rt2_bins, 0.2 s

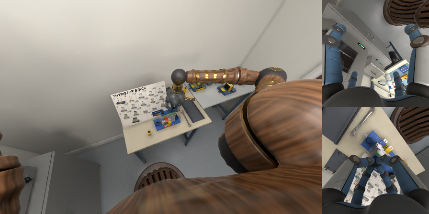R 483 -284 199, 0 0 -100, 1 100 0, 15, tips 0 -16 178, 17 0 179, 0 18 178, -18 0 178. L 128 526 514, 0 0 -100, 0 -100 0, 195, tips 0 110 179, 110 0 179, 0 -110 179, -110 0 179. Base. Head -22 55. Camera 102 -28 850, 53 -22 -82, -38 -93 0

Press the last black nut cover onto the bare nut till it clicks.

0 128 128 124 128 128 128 255 128 128 128 128 128 128 128 128 128 128 128 128 128 128 128 128 128 128 0 128 128 128 128 128 128 128 128 128 128 128 128 128 128 128 128 128
